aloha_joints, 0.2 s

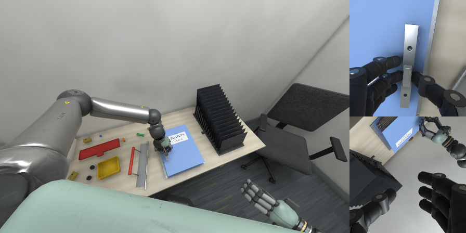R joints -14 97 -80 129 53 27 -8, 272 -277 239, 68 69 -26, -41 65 64, 32, tips 0 -26 145, 23 23 147, 0 24 147, -23 24 146. L joints 76 35 -111 106 -61 -19 98, 434 139 81, 4 -7 -100, -50 86 -8, 8, tips 0 13 144, 23 -18 145, 0 -13 146, -23 -22 147. Torso joints 854. Base. Head 10 50. Camera 128 12 796, 63 11 -77, 17 -98 0
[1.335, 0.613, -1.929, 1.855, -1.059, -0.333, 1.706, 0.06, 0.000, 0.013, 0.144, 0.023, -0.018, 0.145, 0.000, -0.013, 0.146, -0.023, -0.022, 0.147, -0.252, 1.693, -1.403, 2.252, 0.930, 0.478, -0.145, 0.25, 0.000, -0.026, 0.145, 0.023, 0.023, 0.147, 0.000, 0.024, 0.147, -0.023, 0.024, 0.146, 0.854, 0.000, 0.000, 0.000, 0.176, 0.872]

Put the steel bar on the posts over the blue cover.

[1.325, 0.610, -1.934, 1.839, -1.048, -0.334, 1.693, 0.00, 0.000, 0.009, 0.143, 0.023, -0.019, 0.146, 0.000, -0.007, 0.144, -0.023, -0.022, 0.147, -0.252, 1.695, -1.402, 2.255, 0.929, 0.477, -0.145, 0.25, 0.000, -0.026, 0.145, 0.023, 0.023, 0.146, 0.000, 0.023, 0.147, -0.023, 0.024, 0.146, 0.853, 0.000, 0.000, 0.000, 0.176, 0.872]
